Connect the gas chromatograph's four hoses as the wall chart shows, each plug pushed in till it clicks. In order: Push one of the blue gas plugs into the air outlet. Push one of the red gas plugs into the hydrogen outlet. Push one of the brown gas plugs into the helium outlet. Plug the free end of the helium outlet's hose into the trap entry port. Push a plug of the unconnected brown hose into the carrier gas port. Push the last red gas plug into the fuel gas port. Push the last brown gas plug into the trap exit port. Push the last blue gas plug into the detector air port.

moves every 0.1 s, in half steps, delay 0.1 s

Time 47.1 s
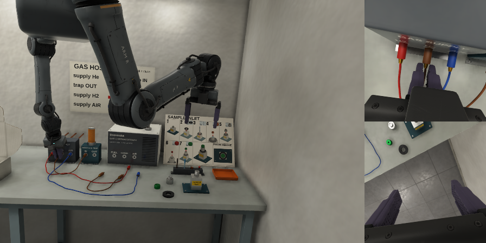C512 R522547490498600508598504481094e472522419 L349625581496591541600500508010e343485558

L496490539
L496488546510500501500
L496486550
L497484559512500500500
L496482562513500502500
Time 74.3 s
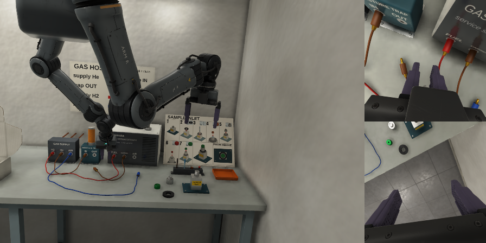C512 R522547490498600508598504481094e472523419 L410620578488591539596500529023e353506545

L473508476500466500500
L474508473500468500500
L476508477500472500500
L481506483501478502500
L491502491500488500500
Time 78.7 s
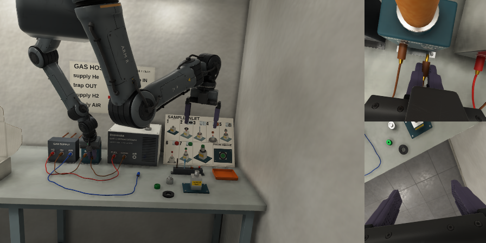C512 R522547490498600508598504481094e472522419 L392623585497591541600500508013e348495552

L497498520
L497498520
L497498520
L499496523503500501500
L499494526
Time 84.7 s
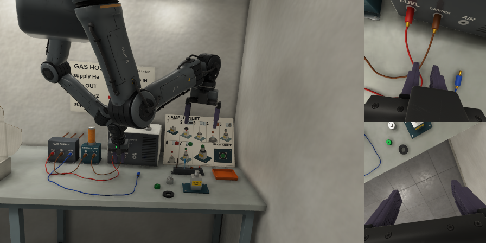C512 R522547490498600508598504481094e472522419 L434620570497591540600500507023e364510547

L594510475
L581510477
L557508484
L534506490
L514504497
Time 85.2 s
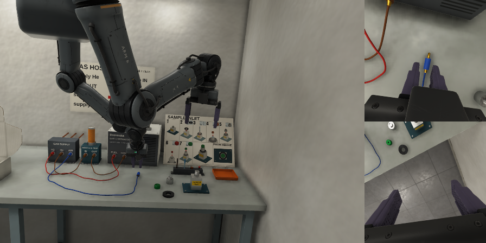C512 R522546490498600508598504481094e472522419 L455622564497591540600500506023e382519543

hold
hold
hold
L501506502500502500500
L499516503
L500528504500502500500
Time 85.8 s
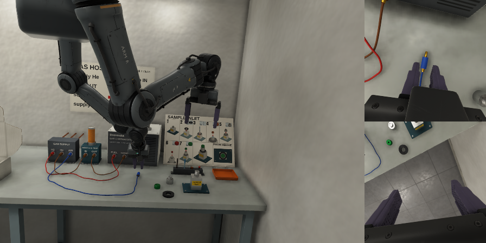C512 R522547490498600508598504481094e472522419 L456623564498591540600500505023e384520542

L500536504
L500536504500502500500
L500532504
L498524505e518502499
L498518501
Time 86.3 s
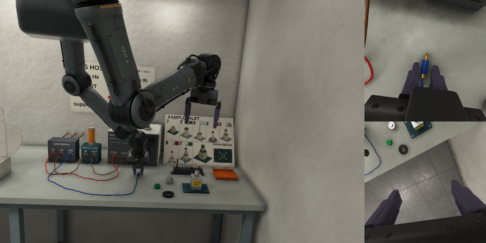C512 R522547490498600508598504481094e472522419 L456632565498591541600500504023e389521540

hold
hold
L500500500500500500477
hold
hold
hold
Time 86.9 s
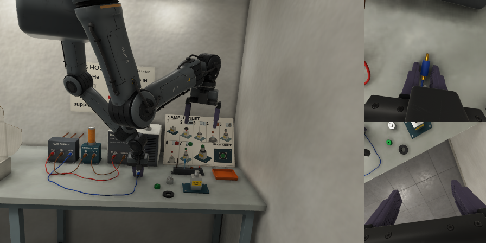C512 R522547490498600508598504481094e472522419 L456634565498591541600500504023e391521540

hold
hold
L498498501
L499490503
L497478506
L490460515
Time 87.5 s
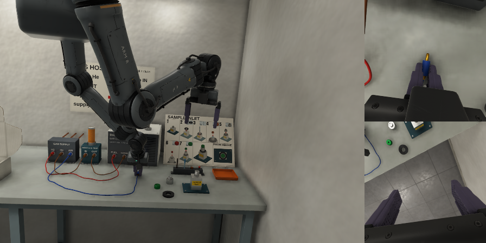C512 R522547490498600508598504481094e472522419 L456633566498591541600500504013e390521540

L482448529500502500500
L468458553
L457476570e461476529
L459492574
L472500568
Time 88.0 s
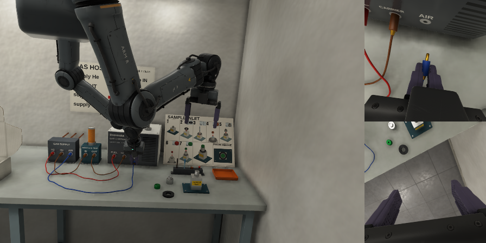C512 R522547490498600508598504481094e472522419 L448623579499591541600500503013e379516547

L485504547500502500500
L493504529
L498502513
hold
hold
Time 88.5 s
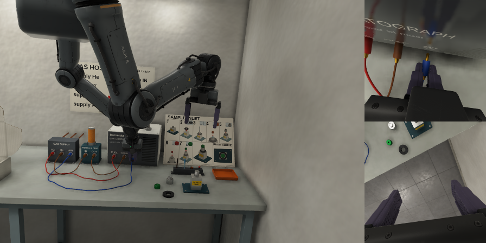C512 R522547490498600508598504481094e472522419 L445624588499591541600500502013e378515549

L500500500
L501500502
L499500507
L500498512
L500498516
L499498519
L500498521502500499500
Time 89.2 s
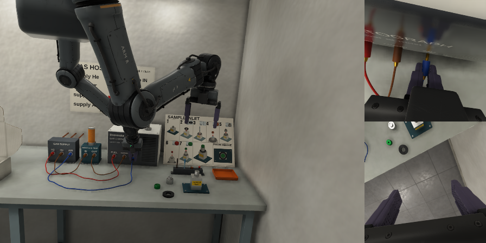C512 R522547490498600508598504481094e472522419 L445623590499591541600500502013e379514550

L499496523504500500500
L500494525
L499492523
L501496513
L500500504502498499510
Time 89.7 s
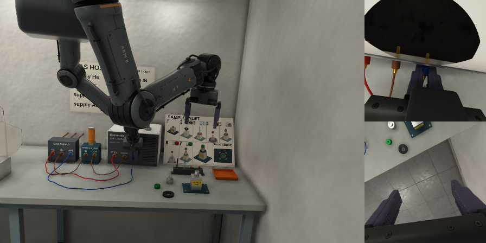C512 R522547490498600508598504481094e472522419 L445623593499591540600500501013e380514550

L501500502502498499507
hold
hold
L499500498
L499504487
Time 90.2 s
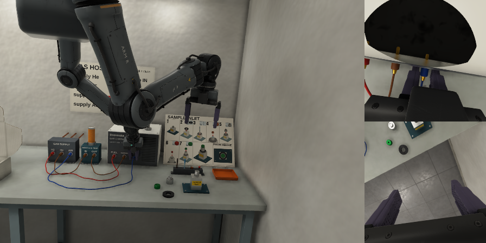C512 R522547490498600508598504481094e472522419 L445623593499591541600500502023e380514550

L500506475498500501500
L501508465
L502506467e496500497
L500504479
hold
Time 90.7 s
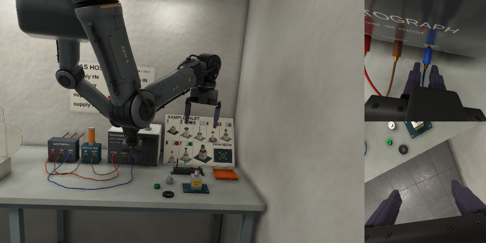C512 R522547490498600508598504481094e472522419 L445625586499591540600500502020e379515549

hold
L500500500500500500490
hold
hold
hold
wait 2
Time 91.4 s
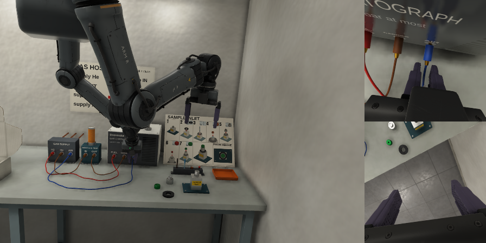C512 R522547490498600508598504481094e472522419 L445625586499591541600500502019e379515549

L501500502
L500498509
L501496518502500499500
L499496523504500500500
L500494528
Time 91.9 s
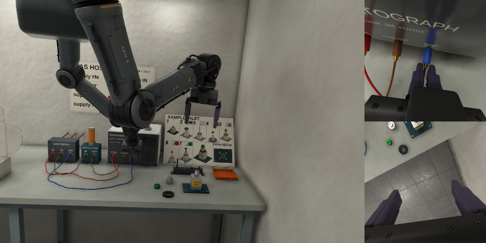C512 R522547490498600508598504481094e472522419 L445625587499591541600500502010e379515549

L500490537504500500500
L497490540
L498488545507498501500
L499486551509498500500
L500486553
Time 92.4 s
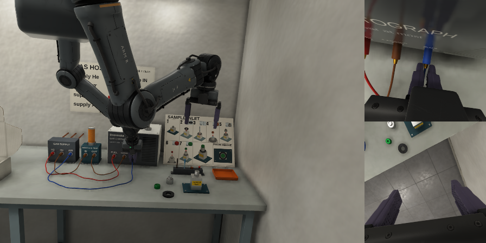C512 R522547489498600508598504481094e472522418 L445625588499591541600501501010e380514550

L499486551
L499490539509496500500
L500494525506496499500
L500498512503498498500
L500500500502500499500
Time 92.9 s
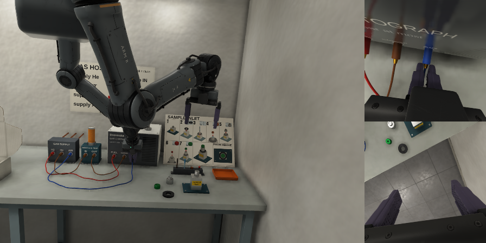C512 R522547489498600508598504481094e472522419 L445625588499592540600500502010e379515549

L499500498
L499500498
hold
hold
L502490495500500500513
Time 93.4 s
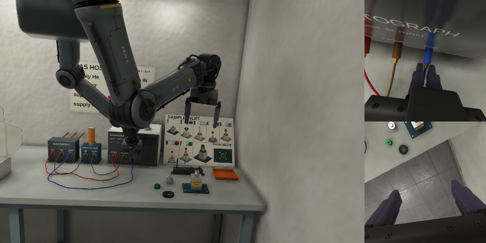C512 R522547490498600508598504481094e472522419 L445625588499591541600500502010e379515549

L500476488500500500540
L500460475
L501446461500498500500e465486503
L504440445498496501500e465488499
L506440433498496501500
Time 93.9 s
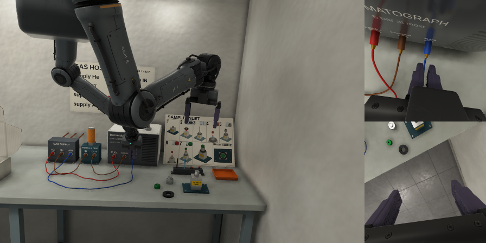C512 R522547490498600508598504481094e472522419 L445616582499591541600500503017e373513549

L507442423498496501500
L508442420498496501500
L506446425500496500500
L505454435500496500500
L504468454
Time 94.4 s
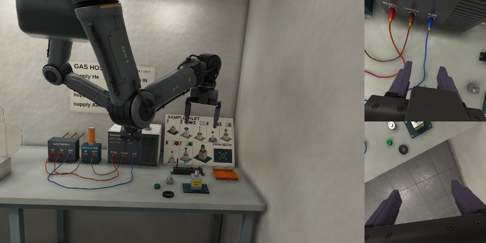C512 R522547490498600508598504481094e472522419 L447601564498592540600500506050e366512546

L502482471498498501500
L502492487
hold
L500500500
hold
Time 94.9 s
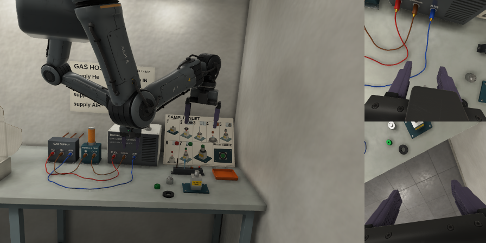C512 R522547490498600508598504481094e472522419 L447595555497592539600500508050e365512545

hold
hold
hold
hold
hold
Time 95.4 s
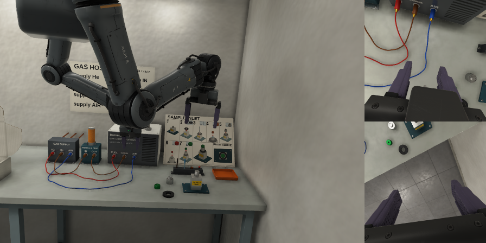C512 R522547490498600508598504481094e472522419 L447595555497592539600500508050e365512545

hold
hold
hold
hold
hold
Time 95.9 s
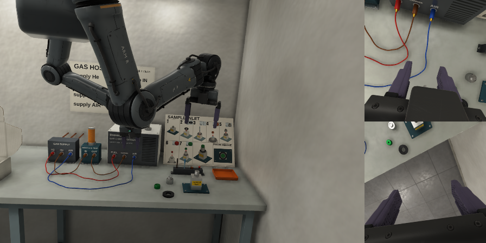C512 R522547490498600508598504481094e472522419 L447595555497592539600500508050e365512545

done
